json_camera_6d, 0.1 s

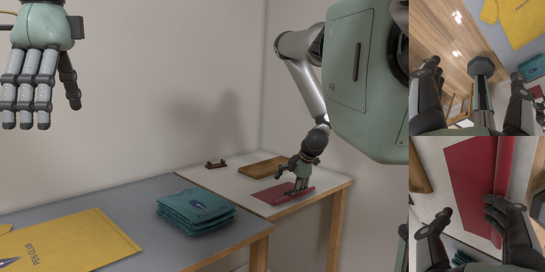R 314 192 1250, -28 77 58, 52 62 -58, 60, tips 0 -57 145, 23 20 146, 0 20 146, -23 20 146. L -226 -42 497, 0 97 24, 5 -24 97, 126, tips 0 76 145, 23 -74 147, 0 -74 147, -23 -74 147. Base. Camera 521, 0 -97 -24
{"right": {"position": [0.314, 0.192, 1.250], "rotation": [0.805, -0.142, 0.576, 0.524, 0.624, -0.579], "gripper": 0.060, "thumb": [0.000, -0.057, 0.145], "index": [0.023, 0.020, 0.146], "middle": [0.000, 0.020, 0.146], "ring": [-0.023, 0.020, 0.146]}, "left": {"position": [-0.226, -0.042, 0.497], "rotation": [-0.999, -0.015, 0.047, 0.049, -0.241, 0.969], "gripper": 0.126, "thumb": [0.000, 0.076, 0.145], "index": [0.023, -0.074, 0.147], "middle": [0.000, -0.074, 0.147], "ring": [-0.023, -0.074, 0.147]}, "base": [0.000, 0.000, 0.000]}

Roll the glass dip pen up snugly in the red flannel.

{"right": {"position": [0.315, 0.188, 1.249], "rotation": [0.805, -0.140, 0.576, 0.478, 0.728, -0.491], "gripper": 0.061, "thumb": [0.000, -0.057, 0.145], "index": [0.023, 0.021, 0.146], "middle": [0.000, 0.021, 0.146], "ring": [-0.023, 0.021, 0.147]}, "left": {"position": [-0.226, -0.042, 0.498], "rotation": [-0.999, -0.015, 0.047, 0.049, -0.242, 0.969], "gripper": 0.126, "thumb": [0.000, 0.076, 0.145], "index": [0.023, -0.074, 0.147], "middle": [0.000, -0.074, 0.147], "ring": [-0.023, -0.074, 0.147]}, "base": [0.000, 0.000, 0.000]}
